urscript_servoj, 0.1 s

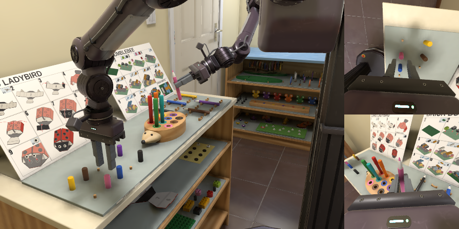R joints 55 71 -117 128 37 -26 -127, 436 -143 161, 80 41 -44, 45 -89 0, 13. L joints 94 54 -124 88 -59 4 22, 485 348 81, 0 0 -100, 98 -20 0, 30. Torso joints 811. Base. Camera 108 921 468, 30 -88 -36, -95 -30 -3
servoj([0.9601, 1.2423, -2.0436, 2.2370, 0.6471, -0.4607, -2.2117]) # right
rq_move(226) # right
servoj([1.6352, 0.9397, -2.1673, 1.5294, -1.0244, 0.0617, 0.3914]) # left
rq_move(186) # left
set_torso([0.811])
set_base([0.000, 0.000, 0.0000])

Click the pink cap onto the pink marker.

servoj([0.9620, 1.2453, -2.0427, 2.2406, 0.6442, -0.4622, -2.2106]) # right
rq_move(255) # right
servoj([1.6134, 0.9528, -2.1422, 1.5194, -1.0315, 0.0503, 0.3721]) # left
set_base([0.000, 0.000, -0.0002])
